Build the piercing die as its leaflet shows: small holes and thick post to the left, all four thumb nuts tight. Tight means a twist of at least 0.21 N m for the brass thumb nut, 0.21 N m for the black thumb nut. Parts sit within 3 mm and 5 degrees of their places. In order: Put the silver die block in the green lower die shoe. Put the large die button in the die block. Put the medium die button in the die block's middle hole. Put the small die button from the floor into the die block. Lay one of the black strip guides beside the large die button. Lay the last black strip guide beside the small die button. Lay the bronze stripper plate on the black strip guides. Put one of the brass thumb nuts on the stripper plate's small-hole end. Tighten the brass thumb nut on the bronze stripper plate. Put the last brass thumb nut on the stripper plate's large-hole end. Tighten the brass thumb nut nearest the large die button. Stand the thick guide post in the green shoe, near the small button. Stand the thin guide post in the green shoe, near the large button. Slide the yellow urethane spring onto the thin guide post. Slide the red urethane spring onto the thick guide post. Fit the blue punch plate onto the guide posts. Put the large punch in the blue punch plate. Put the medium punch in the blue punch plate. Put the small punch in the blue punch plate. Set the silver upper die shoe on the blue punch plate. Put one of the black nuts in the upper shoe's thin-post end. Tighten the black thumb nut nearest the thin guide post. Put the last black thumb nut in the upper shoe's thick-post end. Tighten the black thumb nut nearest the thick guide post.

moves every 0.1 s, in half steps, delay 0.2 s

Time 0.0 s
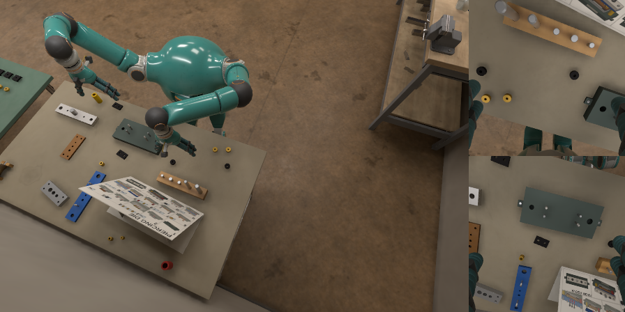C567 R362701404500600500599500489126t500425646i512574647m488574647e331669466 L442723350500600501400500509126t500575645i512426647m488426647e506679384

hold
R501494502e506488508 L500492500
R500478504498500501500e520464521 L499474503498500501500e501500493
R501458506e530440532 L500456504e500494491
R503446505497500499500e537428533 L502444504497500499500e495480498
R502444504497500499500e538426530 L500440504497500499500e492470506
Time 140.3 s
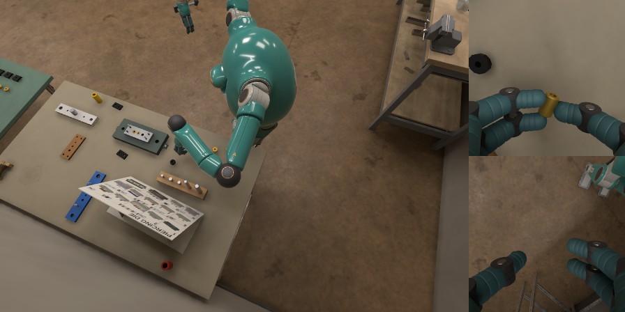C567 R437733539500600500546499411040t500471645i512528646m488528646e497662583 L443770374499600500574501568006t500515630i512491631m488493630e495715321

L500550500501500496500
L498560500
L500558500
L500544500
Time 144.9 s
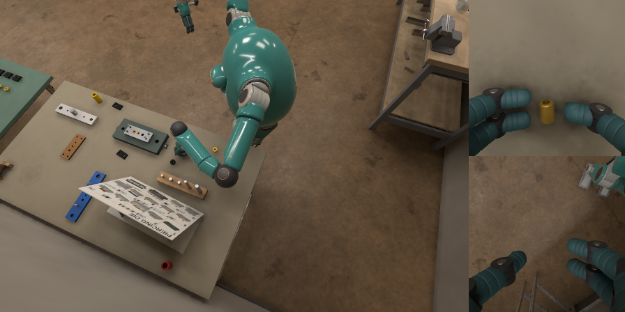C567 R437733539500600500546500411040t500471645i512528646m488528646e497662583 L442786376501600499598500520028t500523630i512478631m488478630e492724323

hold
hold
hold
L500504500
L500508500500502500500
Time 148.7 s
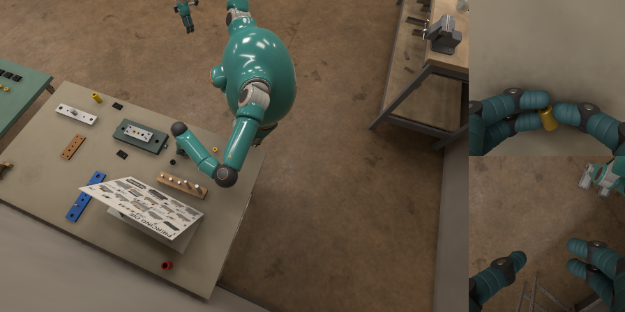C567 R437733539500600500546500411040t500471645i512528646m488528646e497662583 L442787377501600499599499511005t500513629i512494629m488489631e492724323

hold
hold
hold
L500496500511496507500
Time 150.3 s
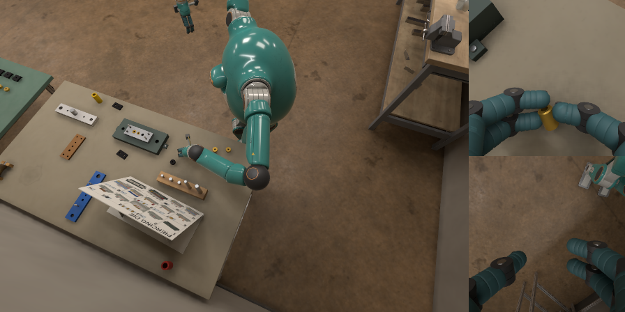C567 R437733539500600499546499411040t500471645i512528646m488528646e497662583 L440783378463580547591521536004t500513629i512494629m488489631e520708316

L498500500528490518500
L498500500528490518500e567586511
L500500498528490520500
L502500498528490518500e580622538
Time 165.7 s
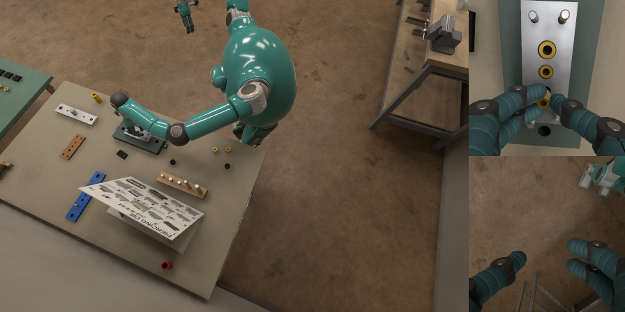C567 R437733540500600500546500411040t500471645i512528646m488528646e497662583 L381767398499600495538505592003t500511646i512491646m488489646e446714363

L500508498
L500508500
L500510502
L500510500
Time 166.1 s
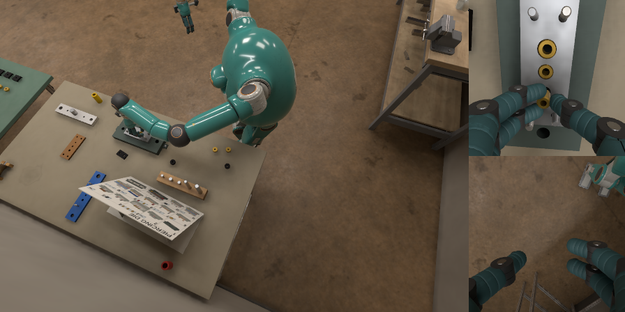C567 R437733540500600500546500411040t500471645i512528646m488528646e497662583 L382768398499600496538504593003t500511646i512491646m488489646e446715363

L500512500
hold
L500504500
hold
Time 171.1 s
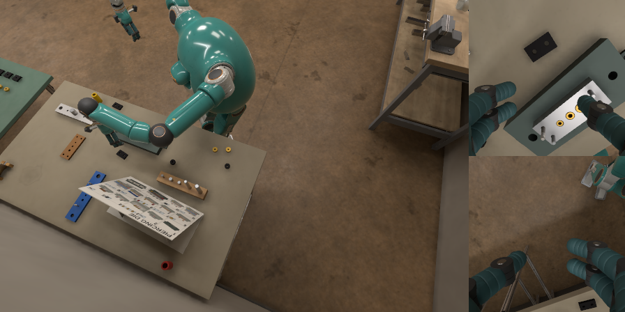C567 R359733525500600500573500431040t500471645i512528646m488528646e401662586 L361753381502600498462502593061t500540645i512461646m488461647e430707358

B536477536
B530480530
B523484523
B516489517
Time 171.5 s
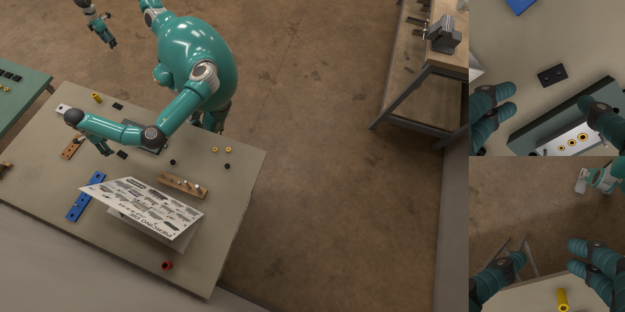C567 R334733514501600500580499440040t500471645i512528646m488528646e366662578 L353753371502600498452502588061t500540645i512461646m488461647e423707357

B508494509
hold
hold
hold
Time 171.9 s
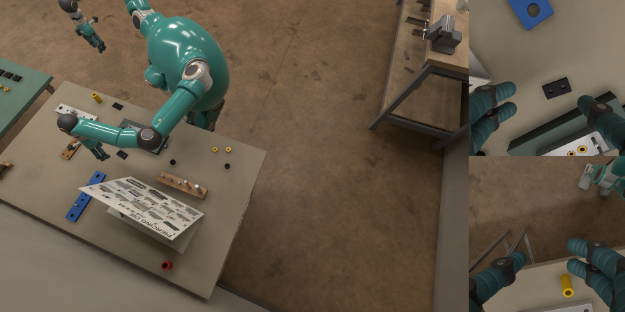C567 R321733507501600500584499446040t500471645i512528646m488528646e351662574 L348753365502600499446503584061t500540645i512461646m488461647e420707356

hold
hold
L504512505500492500500
L509526512500482500500
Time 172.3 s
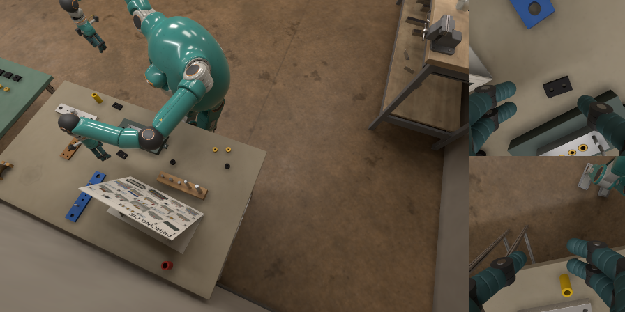C567 R321733507500600500584500446040t500471645i512528646m488528646e352662574 L349753365502600499446502584061t500540645i512461646m488461647e420707356

L511544519500474500500
L513554525502466501500
L514558528502464501500
L514558528502464501500
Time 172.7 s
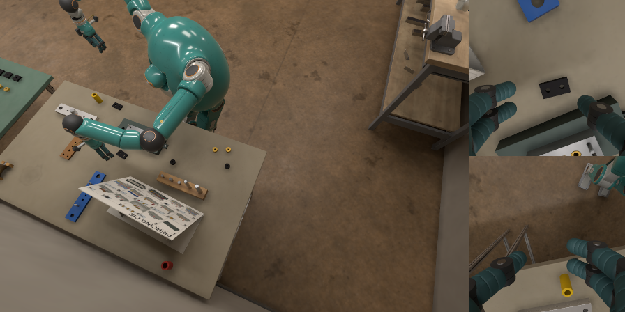C567 R321733507500600500584500446040t500471645i512528646m488528646e351662574 L350758367502600499436503577061t500540645i512461646m488461647e422710355

L512548524502470501500
L509536517502478501500
L504518508
hold
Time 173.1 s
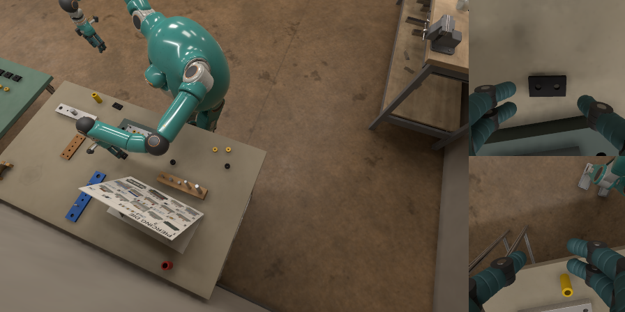C567 R321733506500600500584500446040t500471645i512528646m488528646e351662574 L353770373502600500418501558061t500540645i512461646m488461647e424717355

L500500500500500500500
hold
L500504500
L502522501
L504542501
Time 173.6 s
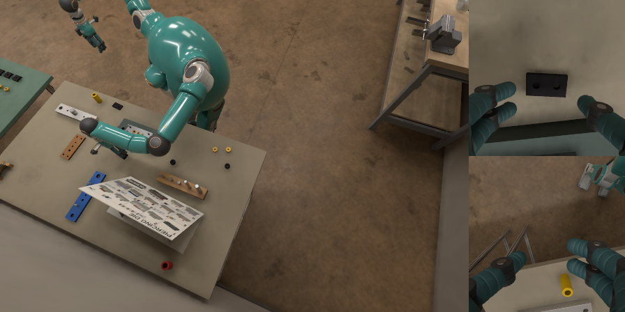C567 R321733507500600500584500446040t500471645i512528646m488528646e351662574 L354773374501600500416501554061t500540645i512461646m488461647e425719354

L503542500499500502500
L500530500
L499518502
L500512500
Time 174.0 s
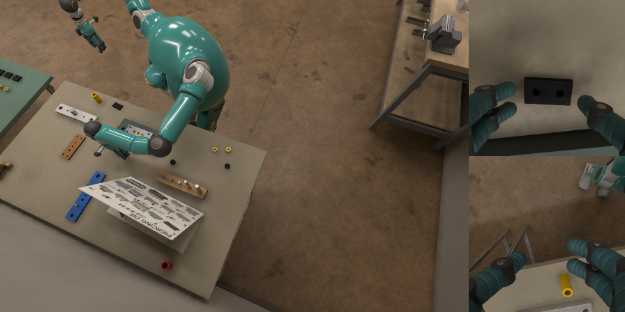C567 R321733506500600500584500446040t500471645i512528646m488528646e351662574 L354780374501600500416501554061t500540645i512461646m488461647e426722355

L500506500
hold
hold
L500500500
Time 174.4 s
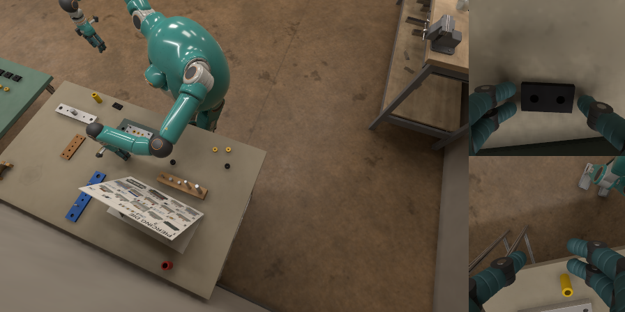C567 R321733507500600500584500446040t500471645i512528646m488528646e351662574 L354783374501600500416501554061t500540645i512461646m488461647e426724355

Lt500496500i500504500m500504500
Lt500495500i500505500m500505500
Lt500495500i500505500m500505500
Lt500495500i500505500m500505500
Lt500495500i500505500m500505500
Lt500495500i500505500m500505500
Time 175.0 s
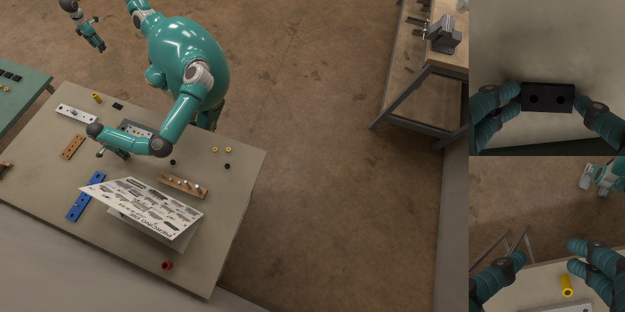C567 R321733507500600500584500446040t500471645i512528646m488528646e351662574 L354783375500600500416501554053t500535646i512466647m488466647e426724355

Lt500499500i500501500m500501500
Lt500495499i500504499m500504499
Lt500493499i500505499m500505499
L500500500
L500498500m500505499
Lt500495499i500505499m500505499
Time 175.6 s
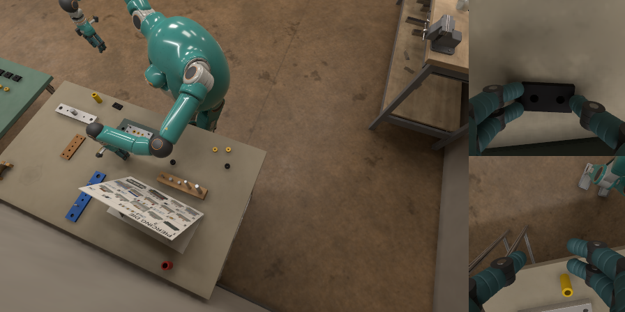C567 R321733507500600500584500446040t500471645i512528646m488528646e351662574 L354782374500600500416500554043t500530645i512470646m488469646e426724355

L500500500t500495499i500505500m500506500
Lt500495499i500506500m500506500
Lt500494498i500506499
Lt500493498i500507499m500507499
L500498500t500491498i500507498m500507498
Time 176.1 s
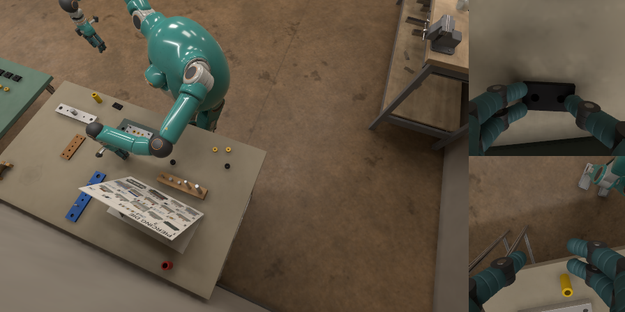C567 R321733507500600500584500446040t500471645i512528646m488528646e351662574 L354782374501600500416501554037t500527645i512473646m488473646e426723355

L500494500i500508498m500508498
L500486500t500490497m500509498
L500478500t500489497i500509498
L500462503500504500500t500488496m500510497
L501444511500514500500t500487496i500510497
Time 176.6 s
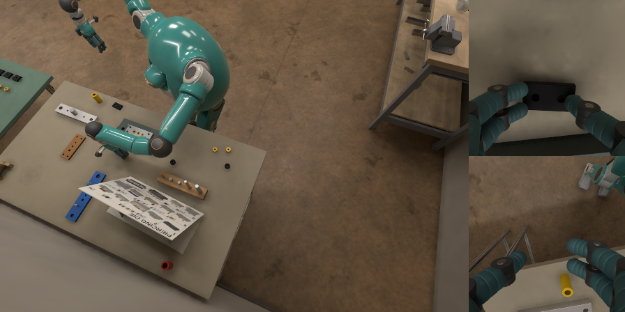C567 R321733506500600500584500446040t500471645i512528646m488528646e351662574 L354780375500600500416501554037t500527645i512473646m488473646e426723355

L508428529500538500500t500486495i500511497m500511497
L514420548500562500500
L517434556498574499500t500484495i500512497m500513497
L518452559498578499500
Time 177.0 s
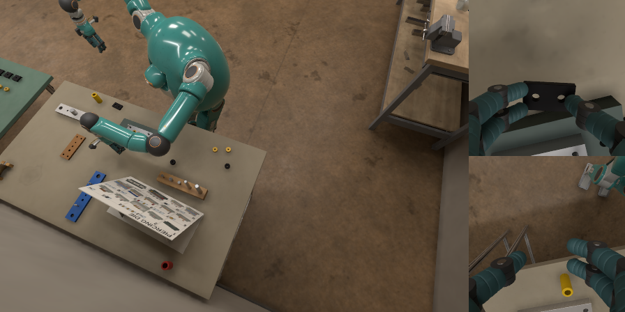C567 R321733506500600500584500446040t500471645i512528646m488528646e351662574 L356767379500600500429500570036t500527645i512473646m488473646e425717354

L515468559501580498500t500482494i500514496m500514496
L515478559501578498500e485480506
L517490561500580500500t500481493i500515495m500515495e485474506
L518500559500578500500e486486509
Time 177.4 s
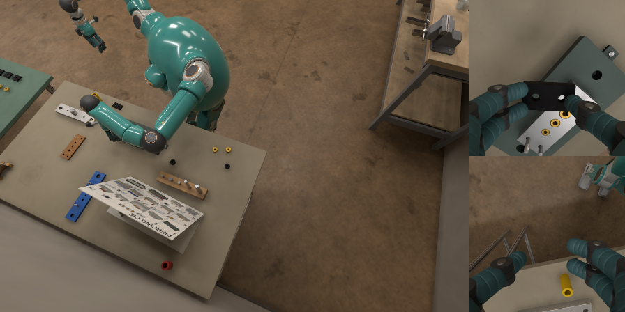C567 R321733507500600500584500446040t500471645i512528646m488528646e351662574 L359758390500600499473501596036t500527645i512473646m488473647e423711355

L514514548501562498500t500479492i500516495m500517495e486504509
L510524533501544498500
L505520516500522500500t500477491i500518494m500518494
L501504506500506500500
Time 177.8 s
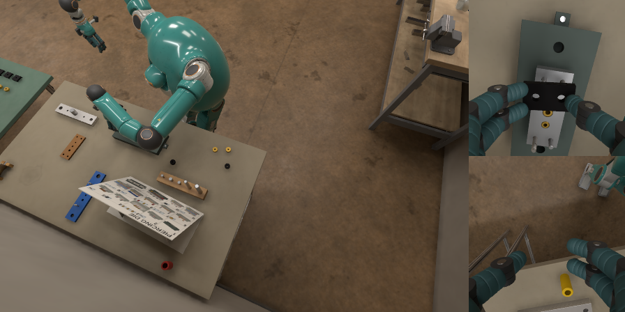C567 R321733507500600500584500446040t500471645i512528646m488528646e351662574 L362758403500600499532501595036t500527645i512473646m488473647e419708356

Lt500476491i500519494m500519494
Lt500475490m500520494
L498500499500500500500t500474489i500520493m500520493
L497504498
L497506498500500497500t500473489i500521493m500522493
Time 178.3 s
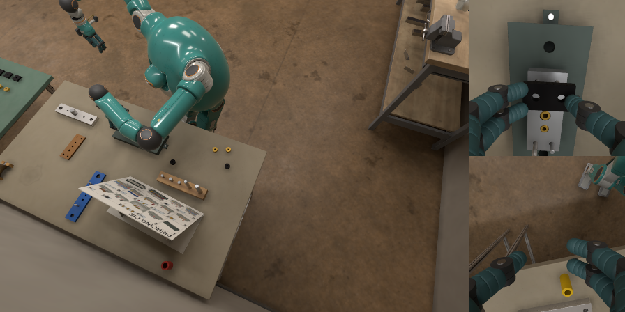C567 R321733507500600500584500446040t500471645i512528646m488528646e351662574 L363760405500600499538501593036t500527645i512473646m488473647e418710357

L498508499
L499508502
L500510500
L501510498
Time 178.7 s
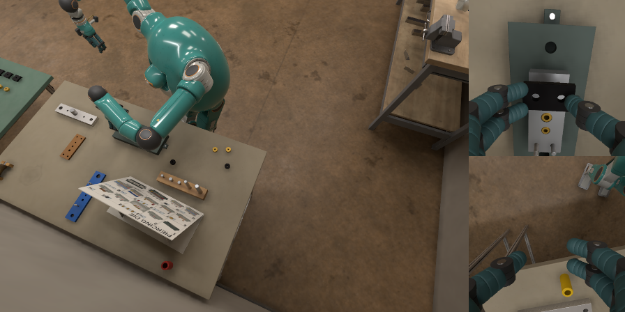C567 R321733506500600500584500446040t500471645i512528646m488528646e351662574 L362761404502600499538500593036t500527645i512473646m488473647e418710357

L501510498
L500510500
L500498500
hold
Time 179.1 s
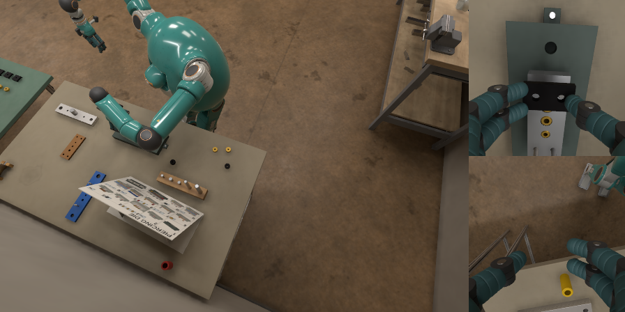C567 R321733507500600500584500446040t500471645i512528646m488528646e351662574 L362763404502600499538500593036t500527645i512473646m488473647e418711357

hold
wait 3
L501498498
L501494498
hold
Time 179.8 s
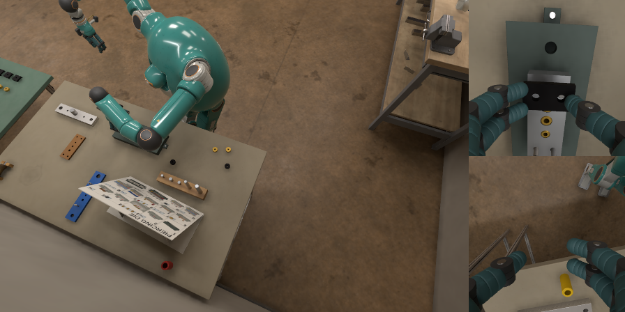C567 R321733507500600500584500446040t500471645i512528646m488528646e351662574 L362763404502600499538500593036t500527645i512473646m488473647e418711357

hold
hold
L499500502
L499500504499500502500
L499502504
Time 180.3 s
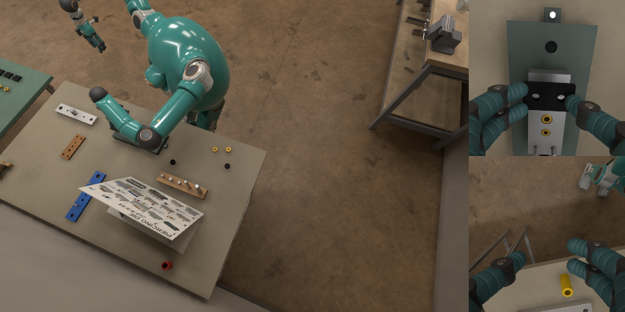C567 R321733507500600500584500446040t500471645i512528646m488528646e351662574 L362762404502600499538500593036t500527645i512473646m488473647e418711357

L500506503
L502508501
L500510500
L500510500
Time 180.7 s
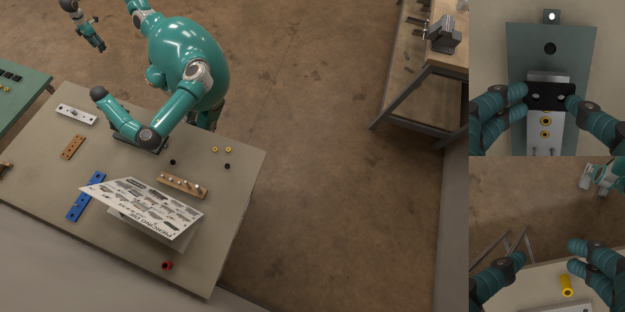C567 R321733507500600500584500446040t500471645i512528646m488528646e351662574 L362763405501600498538501593036t500527645i512473646m488473647e418711357

L500510500
L500508500
L500508500
L500510500
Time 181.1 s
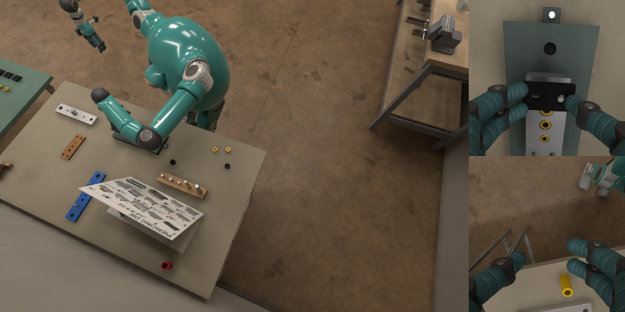C567 R321733507500600500584500446040t500471645i512528646m488528646e351662574 L362765405501600498538501593036t500527645i512473646m488473647e418712357

L500510500
L500510500
L500510500
L500510500
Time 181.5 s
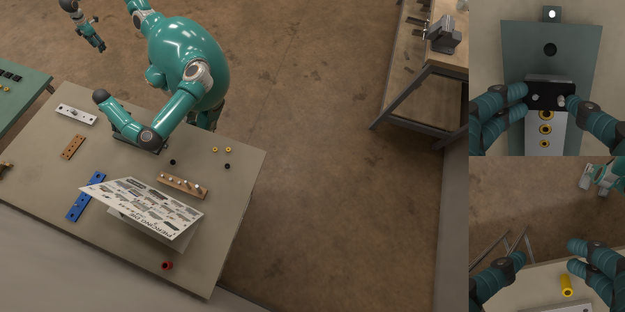C567 R321733507500600500584500446040t500471645i512528646m488528646e351662574 L362767405501600498538501593036t500527645i512473646m488473647e418714357

L500510500
L500508500
L500500500
hold
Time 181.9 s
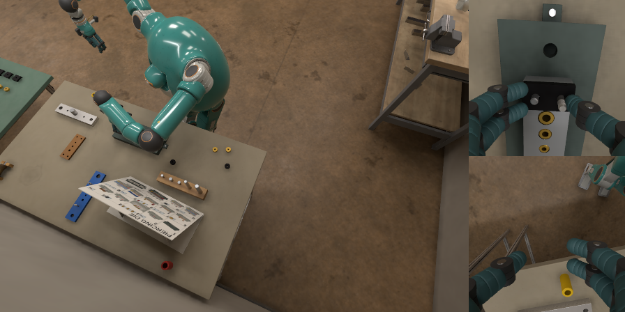C567 R321733507500600500584500446040t500471645i512528646m488528646e351662574 L362769405501600498538501593036t500527645i512473646m488473647e418715358

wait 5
Lt500477491i500518494m500519494
Lt500490497i500508498m500508498
Lt500504500i500496500m500496500
Lt500508501i500493500m500493500
Lt500510501i500492500m500492500
Li500494500
Lt500504500i500498500m500498500
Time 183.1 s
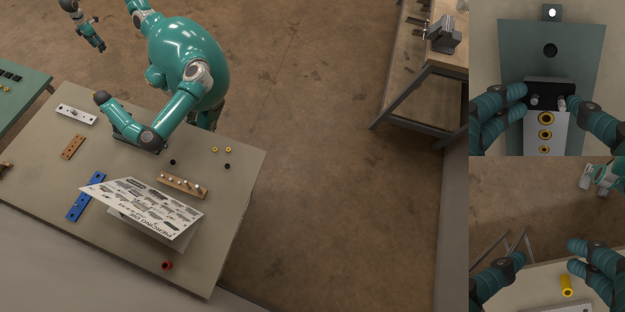C567 R321733507500600500584500446040t500471645i512528646m488528646e351662574 L362769405501600498538501593040t500529645i512471646m488471647e418715358

Lt500500499
L500496500t500499500
L500490500t500499500
L500482500
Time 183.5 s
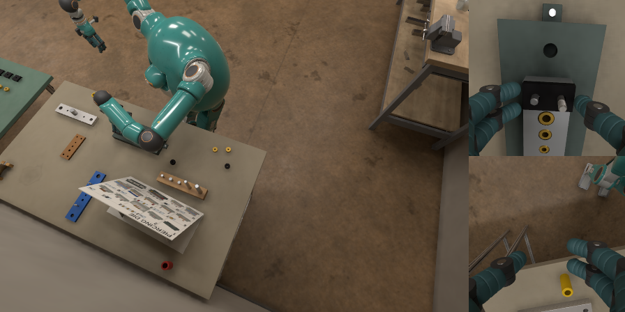C567 R321733507500600500584500446040t500471645i512528646m488528646e351662574 L362769405501600498538501593053t500536645i512466646m488466647e418715358

L500474500
L500478500
L500490500
L500498500
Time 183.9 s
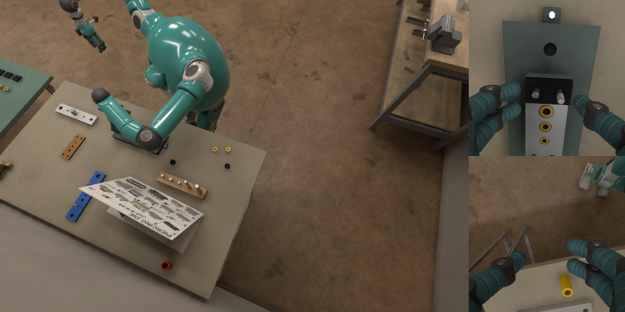C567 R321733507500600500584500446040t500471645i512528646m488528646e351662574 L362765405501600498538501593052t500535646i512466646m488466647e418713357

hold
hold
Re494510505
Re486526512
Re482534514
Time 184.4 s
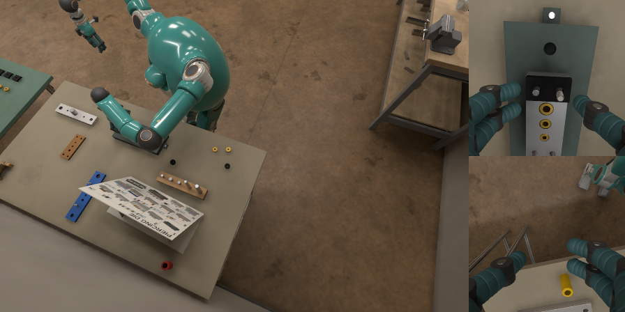C567 R321733507500600500584500446040t500471645i512528646m488528646e351662574 L362764405501600498538501593052t500535646i512466646m488466647e418712357

Re481534511
Re486528509
Re487524507
Re488520506
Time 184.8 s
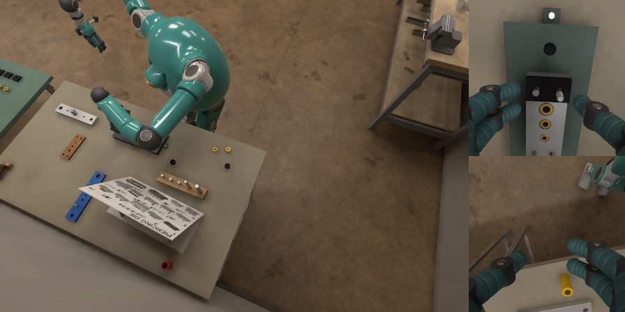C567 R321733506500600499584499446040t500471645i512528646m488528646e348668576 L362764405501600498538501593052t500535646i512466646m488466647e418712357

R499500502e491518506
Re492516504
R502506491t500492500i500508500m500508500 L505494496
R505514474t500489500i500511500m500511500 L516474489
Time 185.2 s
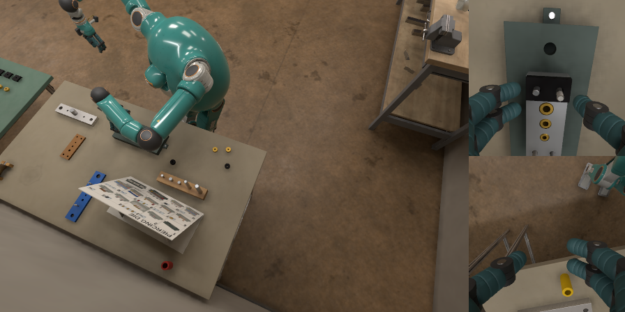C567 R321733507500600500584500446040t500471645i512528646m488528646e346673577 L362764405501600498538501593052t500535646i512466646m488466647e418712357

R509528452 L534460478
R514542430500498500500 L555452464
R517550415500496500500e408576429 L571450454
R518552411e419566418 L578452451
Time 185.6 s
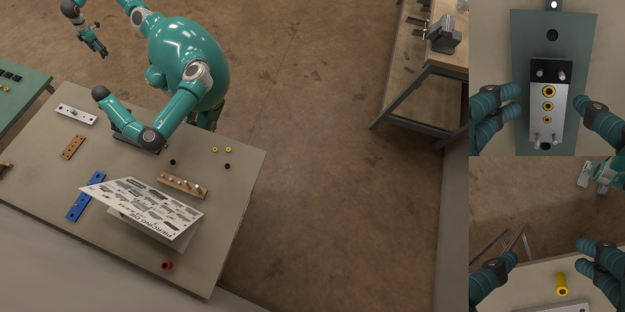C567 R323738499500600500584500446059t500461645i512537646m488537647e338679574 L368758402501600498538501593052t500535646i512466646m488466647e422709355

R517552412499498502500 L582454449
R517554415499498502500 L582456449
R517558415500496500500 L582462449501500498500
R517558415 L582464449
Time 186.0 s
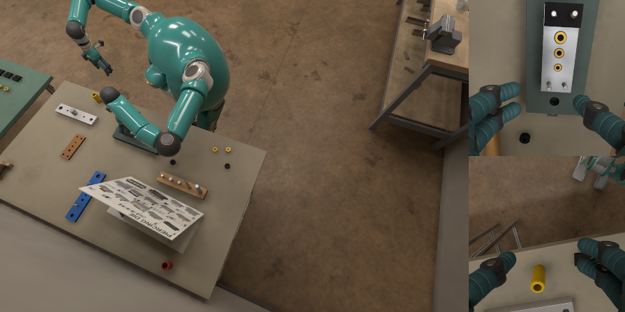C567 R326747482500600500586500448062t500460645i512539646m488539646e320695556 L383748392500600498538502593052t500535646i512466646m488466647e440702347

R516558417499498502500 L583464448
R516562419499498502500 L583466448
R515562431 L583468448501500498500
R511556450498498499500 L584468446
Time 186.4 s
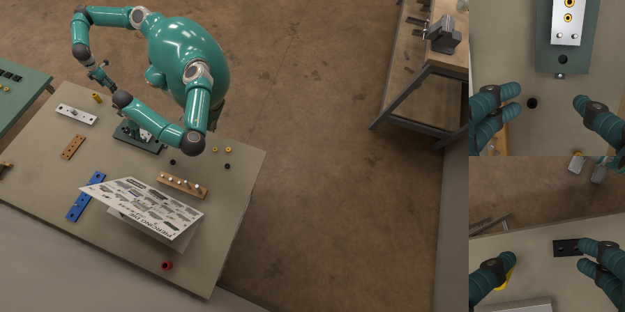C567 R330760463500600500587501450062t500460645i512539646m488539646e311709535 L401740381500600499538501593052t500535646i512466646m488466647e464696344

R505540471 L584472446
R503518490499498502500 L583476448500500500500
L578484451
L562500462
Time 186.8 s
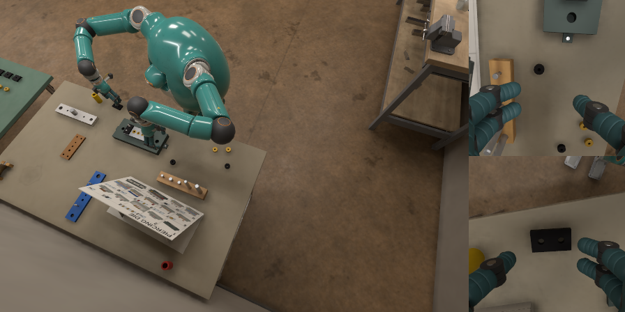C567 R332773451500600500587500451062t500460645i512539646m488539646e311718523 L422733368501600500538500593052t500535646i512466646m488466647e491686351

L538508474
R497500500 L517506488
hold
L500500500
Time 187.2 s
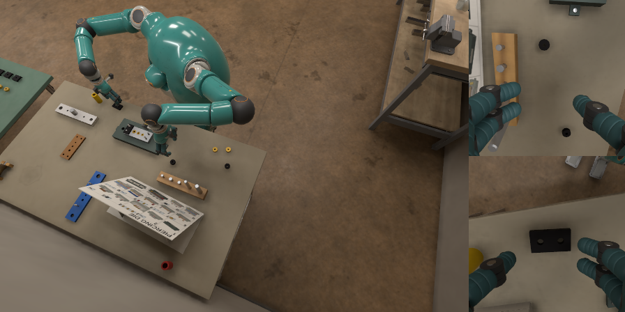C567 R333773451499600500588501452062t500460645i512539646m488539646e311718523 L433732361500600500538500593052t500535646i512466646m488466647e507675364

hold
R504510498
R508534496
R509546494500498500500
R505538496
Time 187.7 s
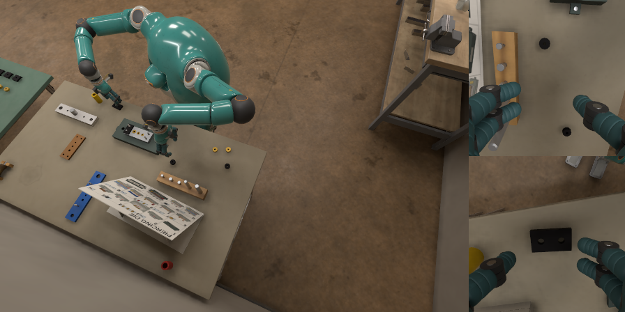C567 R332773451499600500588501452062t500460645i512539646m488539646e311719523 L434733360501600500538500593052t500535646i512466646m488466647e508675365

R500524500
R500516500
R500510500
R500506500
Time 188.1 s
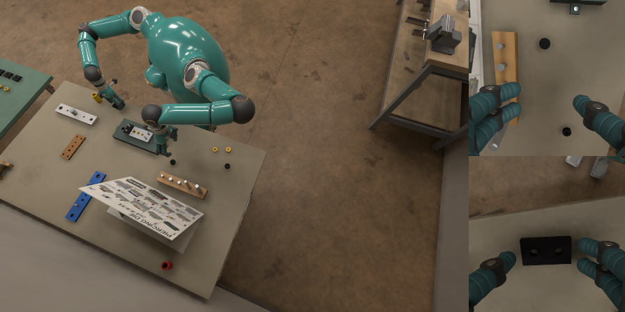C567 R334781451499600500588501453062t500460645i512539646m488539646e311723522 L433733360501600500538500593052t500535646i512466646m488466647e508675365

hold
hold
hold
Rt500505500i500495500m500495500
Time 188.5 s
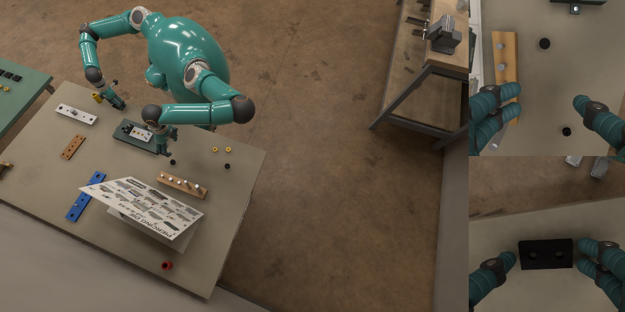C567 R334783451499600500588501453062t500460645i512539646m488539646e312724522 L433733360501600500538500593052t500535646i512466646m488466647e508675365

hold
Rt500505500i500495500m500495500
Rt500505500i500495500m500495500
Rt500505500i500495500m500495500
Rt500499500i500495500m500495500
Rt500505499m500496499
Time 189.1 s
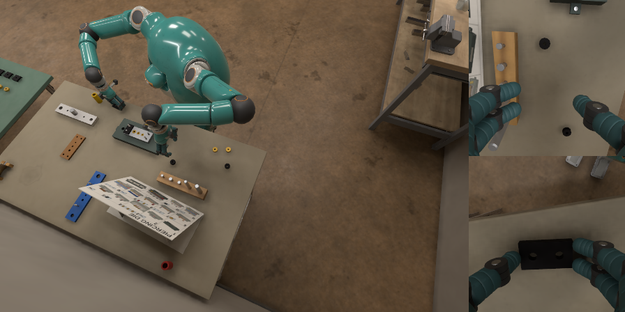C567 R334783451499600500588501453050t500466645i512533647m488533647e312724523 L434733360501600500538500593052t500535646i512466646m488466647e508675365

Ri500497499
R500500500t500508499i500497499
R500496500m500497500
R500496500i500496500m500496500
Rt500504500i500496500m500496500
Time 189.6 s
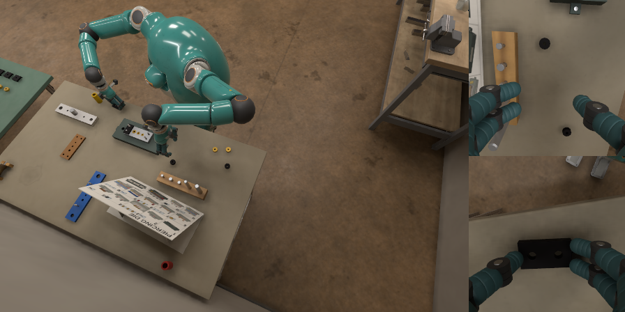C567 R334782451499600500588501453045t500469645i512531646m488530646e312724522 L434733360501600500538500593052t500535646i512466646m488466647e508675365

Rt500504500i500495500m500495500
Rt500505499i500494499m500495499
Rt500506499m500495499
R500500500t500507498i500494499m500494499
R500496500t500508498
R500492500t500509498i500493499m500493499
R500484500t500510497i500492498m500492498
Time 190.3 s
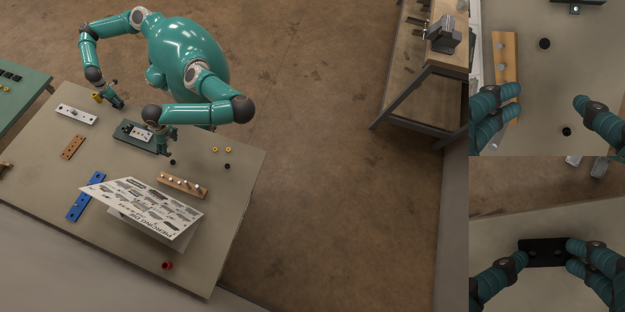C567 R334782451499600500588501453037t500473645i512527646m488527646e312723522 L434733360501600500538500593052t500535646i512466646m488466647e508675365

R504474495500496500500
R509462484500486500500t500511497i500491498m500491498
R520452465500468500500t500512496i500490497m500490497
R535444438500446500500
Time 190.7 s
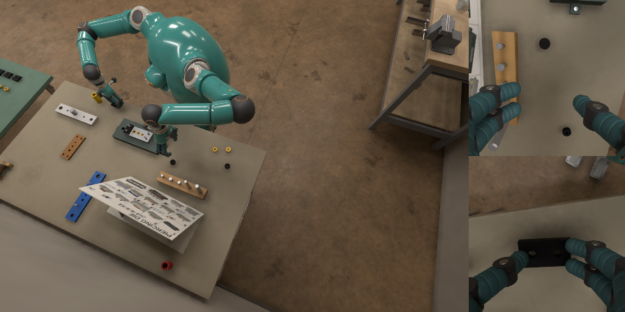C567 R334777450499600500589501455037t500473645i512527646m488527646e311722522 L433732360501600500538500593052t500535646i512466646m488466647e508675365

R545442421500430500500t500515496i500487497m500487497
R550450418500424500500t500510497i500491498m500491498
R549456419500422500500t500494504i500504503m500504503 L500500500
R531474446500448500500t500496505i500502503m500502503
